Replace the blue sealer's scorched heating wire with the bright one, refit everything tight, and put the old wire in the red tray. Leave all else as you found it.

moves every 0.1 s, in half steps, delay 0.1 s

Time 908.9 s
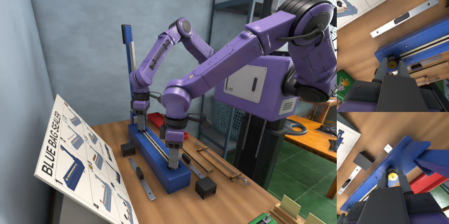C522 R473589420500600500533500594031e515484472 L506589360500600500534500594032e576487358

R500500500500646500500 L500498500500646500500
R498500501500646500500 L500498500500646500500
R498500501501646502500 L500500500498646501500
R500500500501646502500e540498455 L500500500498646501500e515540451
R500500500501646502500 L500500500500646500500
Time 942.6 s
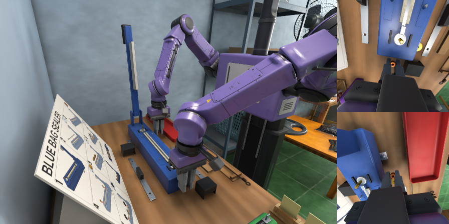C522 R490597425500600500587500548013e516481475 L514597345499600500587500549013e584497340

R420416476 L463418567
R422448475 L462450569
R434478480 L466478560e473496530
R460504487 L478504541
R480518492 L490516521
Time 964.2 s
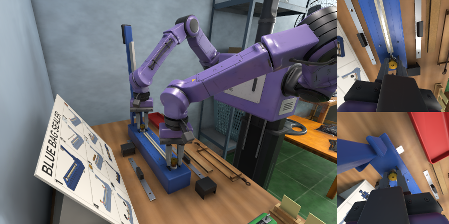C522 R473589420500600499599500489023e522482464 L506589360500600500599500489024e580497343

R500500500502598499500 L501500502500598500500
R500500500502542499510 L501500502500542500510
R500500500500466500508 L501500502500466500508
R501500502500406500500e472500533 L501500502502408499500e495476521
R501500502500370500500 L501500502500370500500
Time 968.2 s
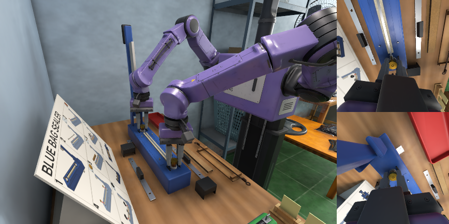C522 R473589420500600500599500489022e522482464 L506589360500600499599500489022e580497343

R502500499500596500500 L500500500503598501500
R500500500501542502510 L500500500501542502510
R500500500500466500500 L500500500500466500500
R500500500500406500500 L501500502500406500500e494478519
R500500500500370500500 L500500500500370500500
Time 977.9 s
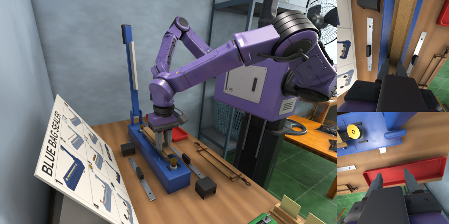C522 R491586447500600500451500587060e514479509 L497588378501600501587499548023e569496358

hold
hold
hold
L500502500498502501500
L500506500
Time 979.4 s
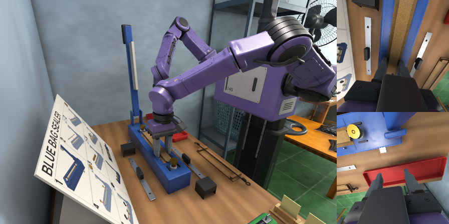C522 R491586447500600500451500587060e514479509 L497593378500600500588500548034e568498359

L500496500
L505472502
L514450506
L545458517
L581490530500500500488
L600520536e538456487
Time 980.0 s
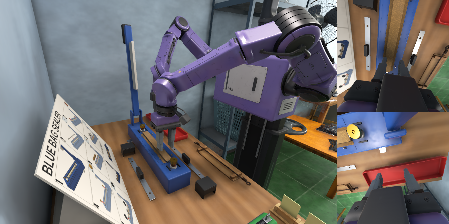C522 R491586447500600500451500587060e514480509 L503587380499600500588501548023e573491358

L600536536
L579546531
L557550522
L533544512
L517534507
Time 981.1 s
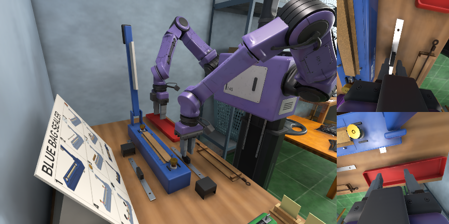C522 R491586447500600500451500587060e514479509 L520600386500600500588500548022e575488358

L499544498
L500536500
L500522500
hold
hold
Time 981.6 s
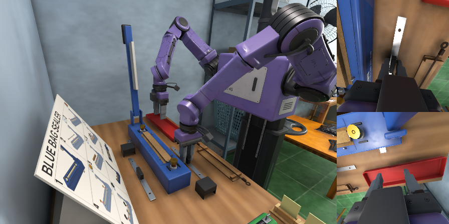C522 R491586447500600500451500587060e514479509 L520606386500600500588500548022e572491359

hold
L500500500500500500478
hold
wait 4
L494466501
L484432504
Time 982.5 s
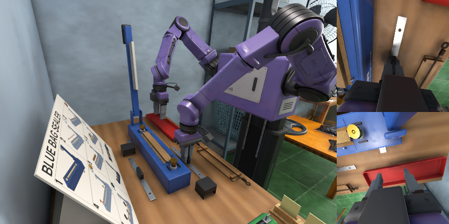C522 R491586447500600500451500587060e514479509 L520606386500600500588500548011e572491359

L461406511e521476498
L435402518
L412414525
L399432527
L406466526502498499500
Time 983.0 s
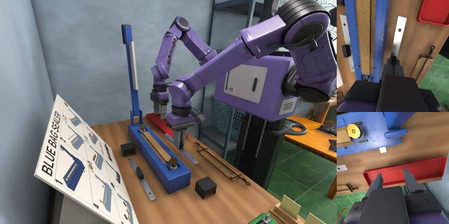C522 R491586447500600500451500587060e514480509 L508588389500600500588500548011e572489362

L423494522
L453516513
L479524507
L494520501
hold
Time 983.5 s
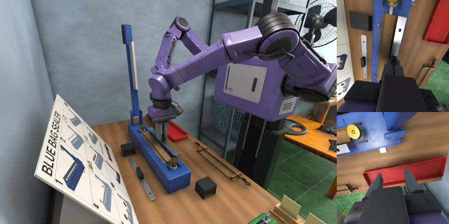C522 R491586447500600500451500587060e514480509 L495587393501600500587499549011e566495367

hold
hold
hold
L500504500
L500510500
L500518500
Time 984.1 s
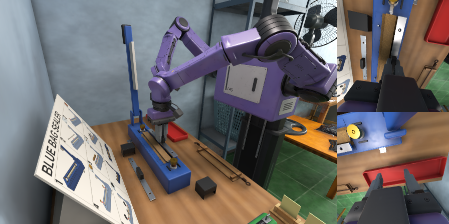C522 R491586447500600500451500587060e514480509 L495589393500600500587500549011e565496367

L500524500
L500528500
L500530500
L502538499500502500500
L500538500
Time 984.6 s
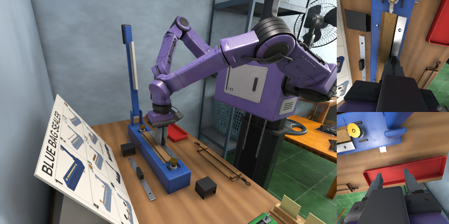C522 R492586447500600500451500587060e514479509 L495591393500600500587501549011e564498368

L500534500
L500518500
L500500500
L500496500
hold
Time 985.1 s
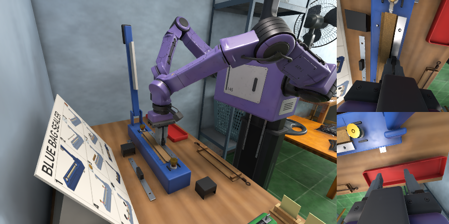C522 R491587447500600500451500587060e514480509 L495591393500600500588500548011e565497368

hold
hold
hold
L500500500500500500500 B500500500
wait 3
L500500500500500500511
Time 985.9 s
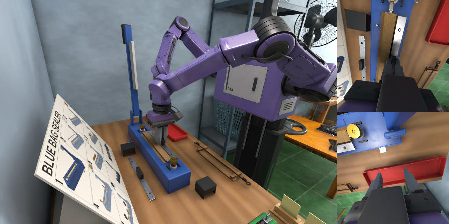C522 R491586447500600500451500587060e514480509 L495591393500600500587500548011e565497368

hold
hold
hold
L500498500
L498468496
L494432489
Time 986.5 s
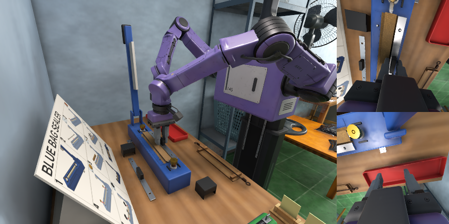C522 R491586447500600500451500587060e514480509 L495590393500600500588500548022e565496368

L476442458
L453482423
L437532395
L429558386
L438566397
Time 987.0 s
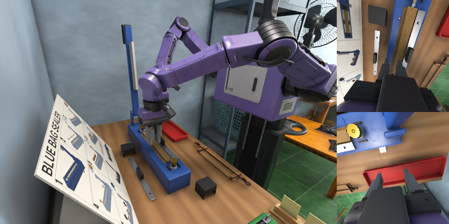C522 R491586447500600500451500587060e514480509 L485587377500600500587500548022e563504364

L450562416
L469552444
L482544469
L491530487
hold
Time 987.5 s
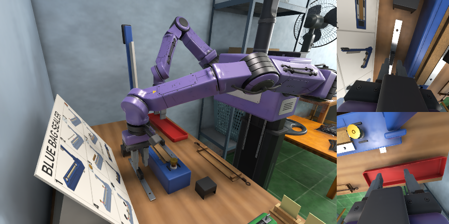C522 R491586447500600500451500587060e514480509 L478598365500600500587500548022e558519365

hold
hold
L500518500
L500536500
L503544501
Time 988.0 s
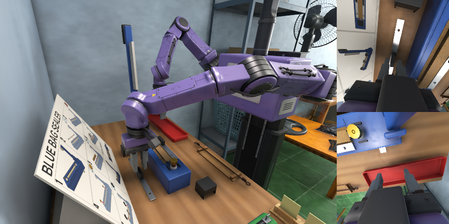C522 R491586447500600500451500587060e514480509 L478601365500600500588500548022e558521366

L500536500
L502522499
hold
L500502500
hold
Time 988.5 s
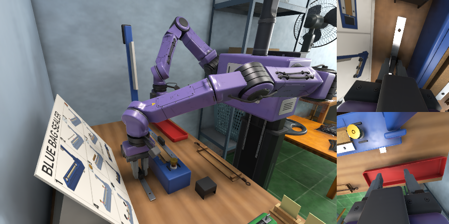C522 R491586447500600500451500587060e514480509 L478606365500600500587500548022e557524366

L500500500500500500478
hold
hold
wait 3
L500468504
L503436514
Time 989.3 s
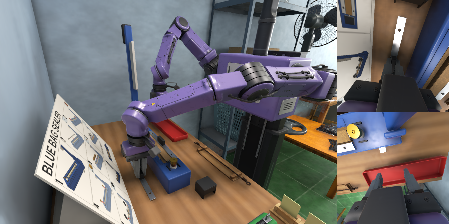C522 R491586447500600500451500587060e514480509 L478606365500600500587500548011e557523366

L510408537e515426490
L521404561
L524414582
L526430590
L524462585
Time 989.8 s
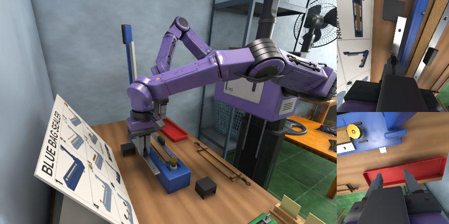C522 R491586447500600500451500587060e514480509 L481587378499600500587501548011e561506367

L521490570
L513514543
L506520520
L503518505
hold
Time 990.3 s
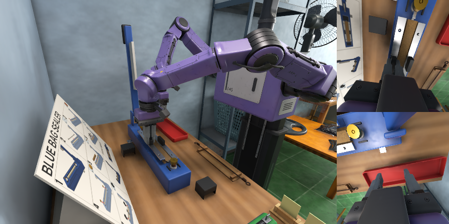C522 R491586447500600500451500587060e514480509 L484588387500600500587500548011e561504370

hold
hold
L500500500
L500502500
L500510500
L500516500
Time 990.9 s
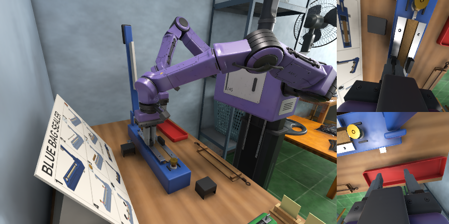C522 R491586447500600500451500587060e514480509 L484589387500600500587500548011e561504370

L500524500
L500528500
L502530499
L502536499
L502538499
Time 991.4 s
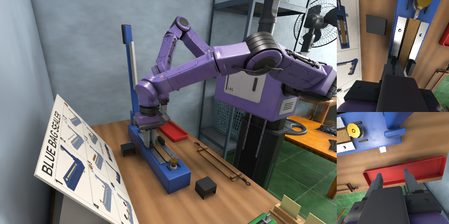C522 R491586447500600500451500587060e514479509 L484591387499600500587501549011e560506370

L500534500
L500516500
L500500500
L500496500
hold
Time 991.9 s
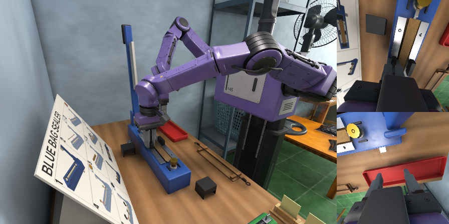C522 R491587447500600500451500587060e514480509 L484591387500600500587500549011e560505370

L500494500
hold
hold
L500500500
hold
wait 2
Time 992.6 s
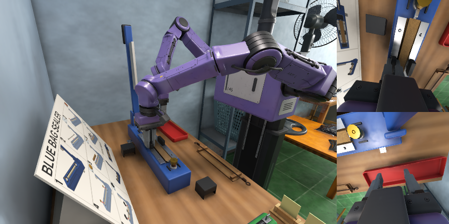C522 R491586447500600500451500587060e514480509 L484591387500600500587500549011e560505370

L500500500500500500511
hold
R499500498 L502498499
R490498476 L504468498500496500500
R476496445 L508430494500488500538
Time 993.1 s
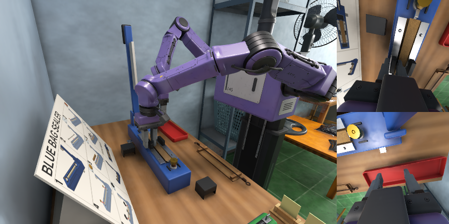C522 R491586447500600500451500587060e514480508 L484591387500600500587500549022e561504370

R461494412 L536424470500462500500
R452492390e472530411 L573448442500428500500
R442492379e471540405 L603486417502404499500
R436492377e474548403 L617514408502392499500
R429494381e478556401 L620530406501390497500
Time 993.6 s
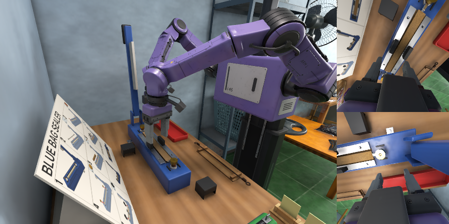C522 R481585427500600501451500587060e508486489 L497580377499600500559501581060e573487363

R422496385e482566401 L620538406501390497500
R420510393e485580402 L618538407501390497500
R423526403e489594404 L617538408501392497500
R439546426 L602542418499404498500
R456558451 L583548434499420498500
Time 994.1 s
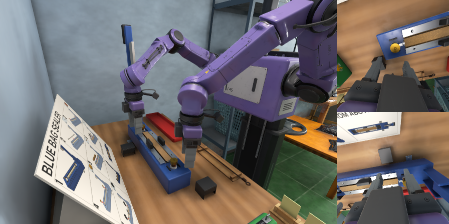C522 R465587403501600501451500587060e505504468 L522588357500600500481500598060e585477360

R475556473 L555548458499448498500
R486546489 L529542478499474498500
R494528497 L512528492
L505514497500498500500
hold
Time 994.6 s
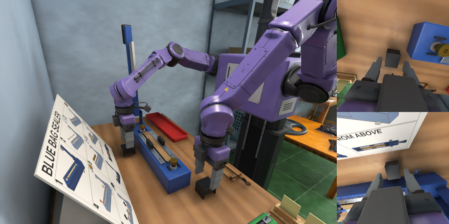C522 R460597398500600500451500587060e505513463 L531597350500600500452500588060e584478359

hold
hold
R498520501 L500520500
R498540501 L501540502500498500500
R498550501 L501548502
